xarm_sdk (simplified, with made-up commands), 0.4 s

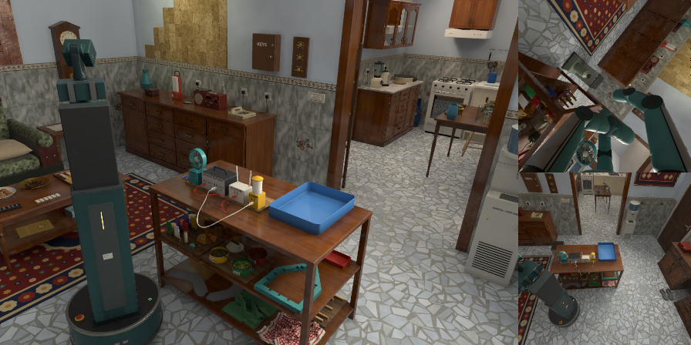R 399 -26 137, 64 -59 -49, 36 -33 87, 35, tips 0 30 106, 20 12 152, -20 12 153. Base. Camera -1958 -9 1040, 83 -39 -39, -41 -91 3
arm.set_servo_cartesian([398.8, -26.4, 136.6, 119.3, 0.2, 47.7])
arm.set_gripper_position(201)
arm.move_thumb(0.0, 29.9, 106.3)
arm.move_index(20.5, 11.8, 152.3)
arm.move_middle(-20.5, 11.8, 152.5)
base.move(0.0, 0.0, 0.0)

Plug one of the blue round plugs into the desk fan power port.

arm.set_servo_cartesian([399.0, -26.3, 136.5, 119.3, 0.2, 47.8])
arm.move_index(20.7, 12.0, 152.3)
arm.move_middle(-20.4, 11.7, 152.6)
base.move(50.6, -6.5, -15.0)
